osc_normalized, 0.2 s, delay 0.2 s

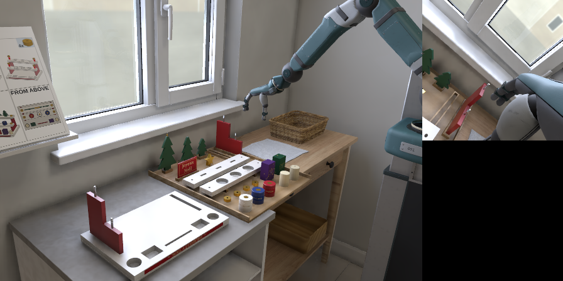R 31 -641 1027, -1 -17 -99, -7 -98 17, 83, tips 15 -2 125, 21 96 125, 4 96 126. Base. Camera 1247 178 1439, -71 -61 -35, -66 75 3

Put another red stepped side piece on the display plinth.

[-0.002, -0.337, -0.064, 0.000, 0.000, 0.000, -0.73, 0.000, 0.000, 0.000, 0.000, 0.000, 0.000, 0.000, 0.000, 0.000, 0.002, 0.000, -0.001]
